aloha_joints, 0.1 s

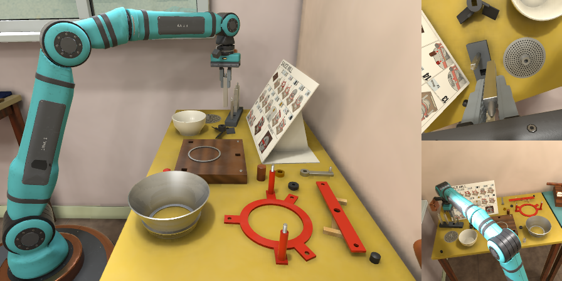R joints 24 18 74 0 87 -45, 777 -314 165, 0 0 -100, -36 93 0, 14. Base. Camera -187 -900 455, 74 51 -43, 56 -83 -2
[0.413, 0.315, 1.297, -0.004, 1.525, -0.779, 0.13, 0.000, 0.000, 0.000]

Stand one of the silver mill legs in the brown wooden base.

[0.430, 0.169, 1.471, -0.003, 1.498, -0.822, 0.00, 0.000, 0.000, 0.000]
